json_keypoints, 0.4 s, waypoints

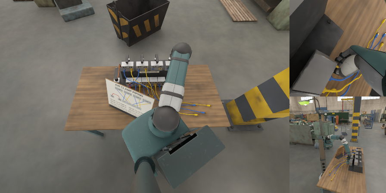R 410 -328 880, 29 57 -77, -60 -52 -61, 8, tips 10 36 123, 23 58 126, 4 60 125. Base. Head -30 63. Camera -9 142 1811, 39 -23 -89, -51 -86 0
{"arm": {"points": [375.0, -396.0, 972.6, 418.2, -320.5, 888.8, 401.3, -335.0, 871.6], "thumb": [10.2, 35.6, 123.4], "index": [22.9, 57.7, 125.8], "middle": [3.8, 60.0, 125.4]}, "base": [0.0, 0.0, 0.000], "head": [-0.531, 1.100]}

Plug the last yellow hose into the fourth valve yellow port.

{"arm": {"points": [383.1, -400.5, 974.9, 424.5, -327.5, 888.5, 412.8, -338.1, 876.3], "thumb": [17.4, 57.4, 115.0], "index": [20.3, 40.7, 118.6], "middle": [4.6, 50.2, 121.3]}, "head": [-0.529, 1.100]}
